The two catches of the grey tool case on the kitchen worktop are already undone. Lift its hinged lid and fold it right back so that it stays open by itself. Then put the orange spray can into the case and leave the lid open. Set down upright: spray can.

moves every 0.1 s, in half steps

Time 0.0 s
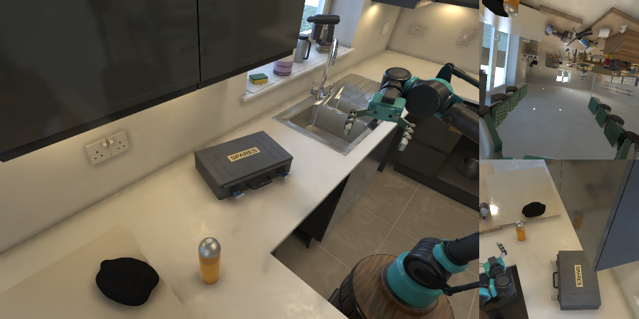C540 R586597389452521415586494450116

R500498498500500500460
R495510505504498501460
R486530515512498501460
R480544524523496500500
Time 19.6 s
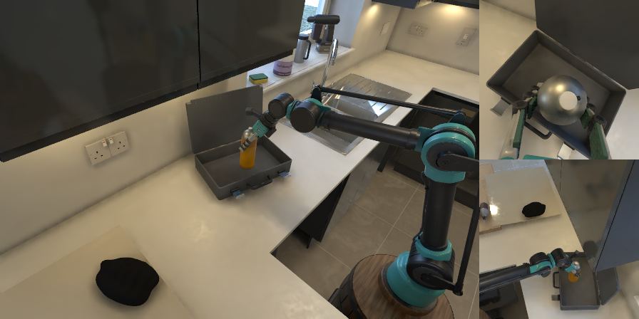C540 R515675481461588527557500582062

R502512499
R502528499
R502536499
R502534499
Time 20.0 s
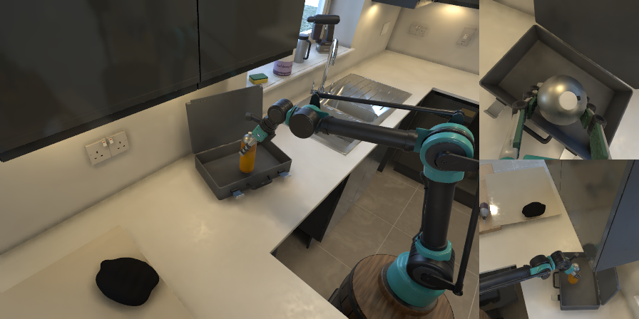C540 R515681481461588527557500582062

R502530499
R502524499
R502516499
R500510498
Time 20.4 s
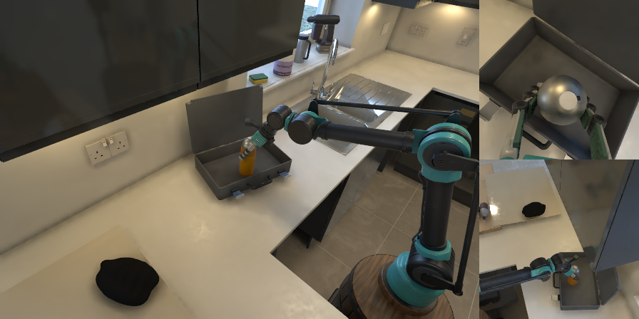C540 R515687481461588527557500582062

R500504498
hold
hold
R502502499500500500540
R502502499500500500540
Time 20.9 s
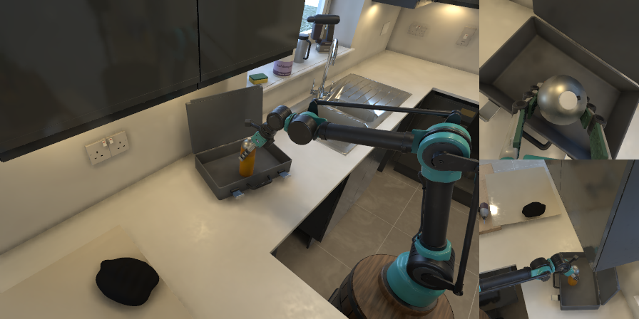C540 R515687481461588527557500582062

R502502499500500500540
R500498500500500500540
R500496498500500500540
R502496499500500500529
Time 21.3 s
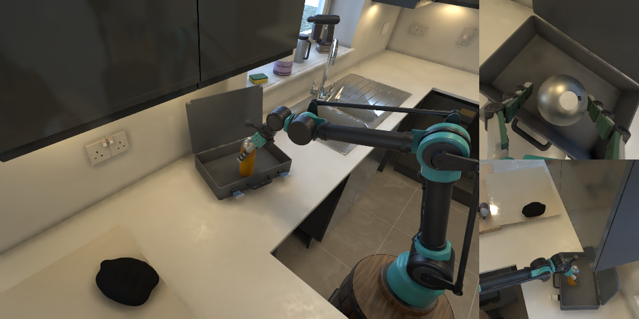C540 R515688481461588527557500582108

hold
hold
R505486495
R515464489
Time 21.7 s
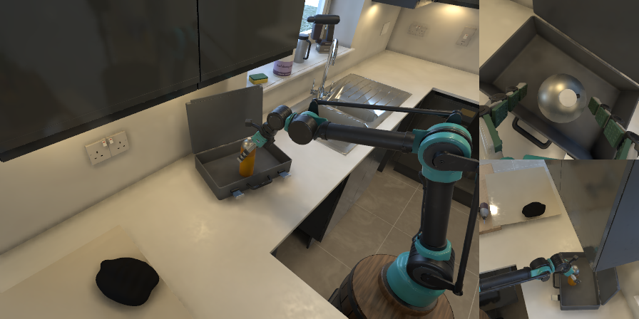C540 R516686481461588527557500582116

R530442479
R545428468
R558432457
R573448448
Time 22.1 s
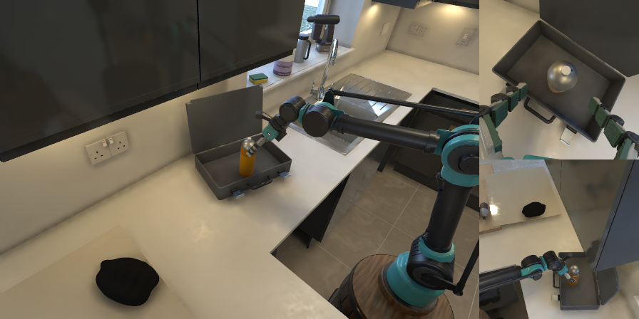C540 R526673474461588527557500582116

R583468443
R585484441
R576494445
R563496456
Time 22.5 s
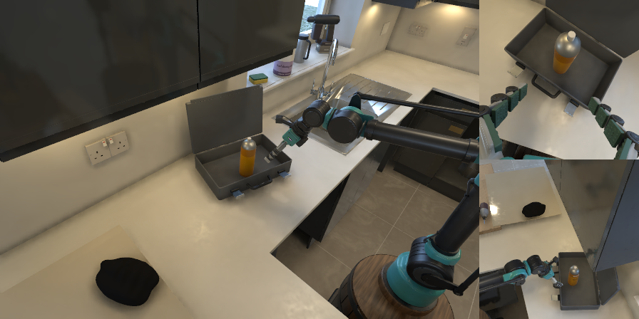C540 R543670462461588527557500582116

R542498472
R520498486
hold
hold
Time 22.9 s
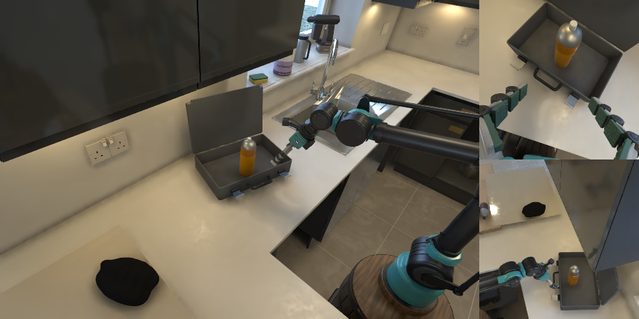C540 R547670459461588527557500582116

hold
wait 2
R502498500
hold
hold
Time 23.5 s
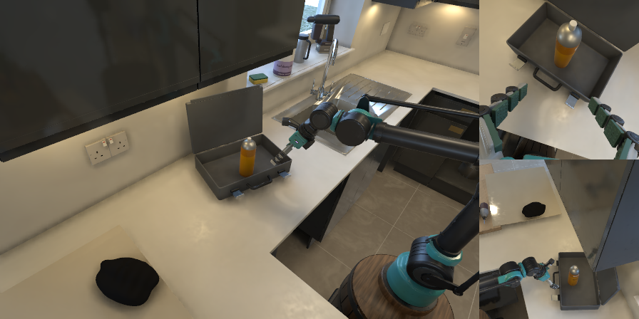C540 R547670460461588527557500582116

hold
hold
hold
hold
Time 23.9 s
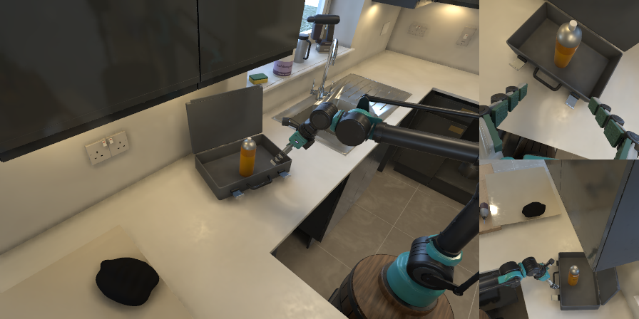C540 R547670460461588527557500582116

hold
hold
hold
hold
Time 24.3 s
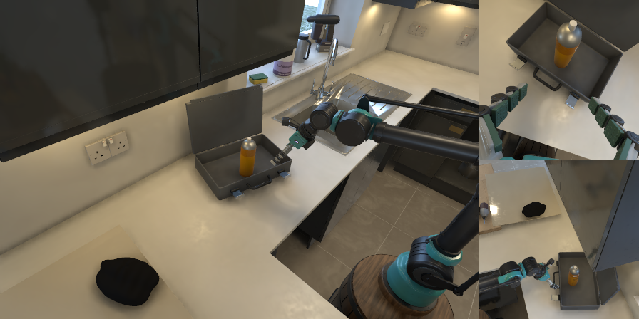C540 R547670460461588527557500582116

done
